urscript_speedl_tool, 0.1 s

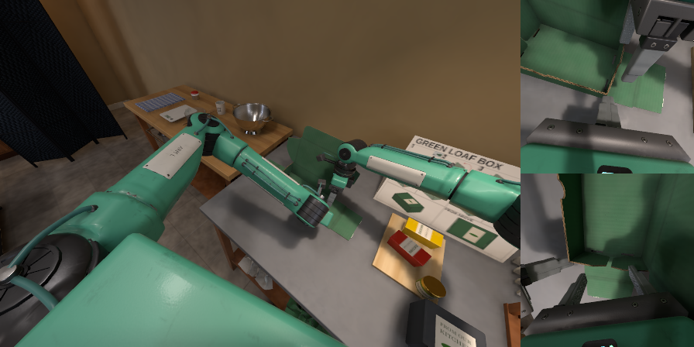R 284 558 423, -8 99 -13, 49 16 86, 79. L 215 582 364, 35 81 47, 81 -1 -59, 0. Base. Head 24 45. Camera 646, 0 71 70, 100 0 0

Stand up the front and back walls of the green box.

speedl(in_tool([-0.004, 0.000, 0.000, 0.00, 0.00, 0.00]), a=5) # right
rq_move(72) # right
speedl(in_tool([-0.005, 0.072, -0.008, 0.23, -0.02, -0.33]), a=5) # left
rq_move(255) # left
set_base([0.000, 0.000, 0.00])
set_head([0.00, 0.00])
